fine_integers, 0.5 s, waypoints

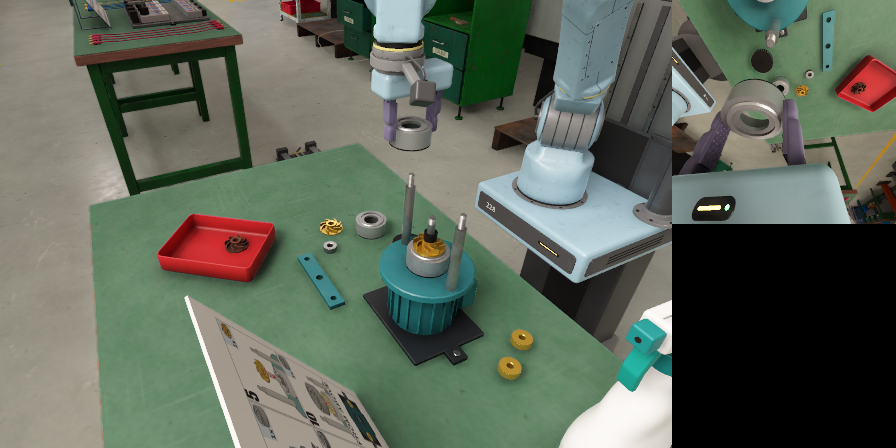R 580 121 1097, 0 0 -100, 100 0 0, 58. Camera 901 626 1364, -33 -74 -58, -90 43 -2
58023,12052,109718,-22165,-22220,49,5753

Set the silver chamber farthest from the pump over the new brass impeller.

60495,21983,106525,-22174,-22245,54,4808
